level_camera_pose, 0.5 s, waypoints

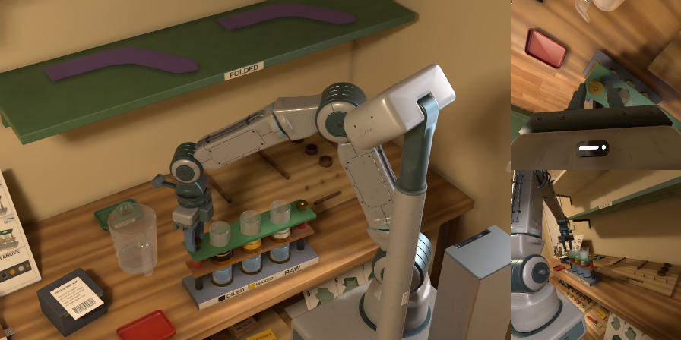R -153 1147 1258, 0 100 0, 36 0 93, 37. Base. Camera 1328, -1 60 80, 100 1 0
R462787565500600500536500593037 B500500500

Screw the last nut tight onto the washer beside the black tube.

R462787565500600500431500573037
